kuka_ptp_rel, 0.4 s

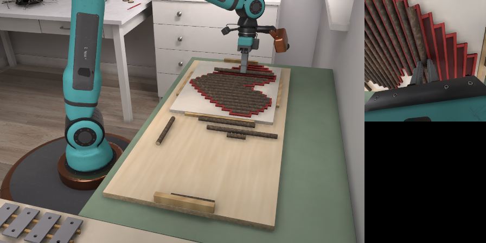R joints -11 7 109 -10 71 35, 666 74 60, -7 -19 -98, 34 92 -20, 12. Camera 372 -1155 603, 4 85 -52, 100 -6 -2

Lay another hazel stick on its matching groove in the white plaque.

PTP_REL {A1 0.13, A2 -0.05, A3 0.13, A4 -0.02, A5 -0.10, A6 -0.10}
GRIP(0.0)
